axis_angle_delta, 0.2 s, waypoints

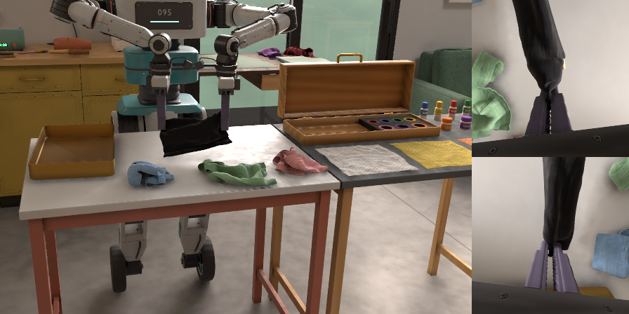R 448 -59 105, 0 0 -100, 97 -23 0, 9. L 492 137 104, 0 0 -100, -97 23 0, 3. Base. Camera 2111 -300 618, -90 27 -35, 27 96 3

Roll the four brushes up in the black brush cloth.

right position: -0.1 -0.5 0.3; rotation: 0.00 0.00 1.00 4.0; gripper: 0.5
left position: -1.7 -0.2 0.3; rotation: 0.07 0.10 0.99 4.3; gripper: 0.2
base: 0.0 0.0 0.0
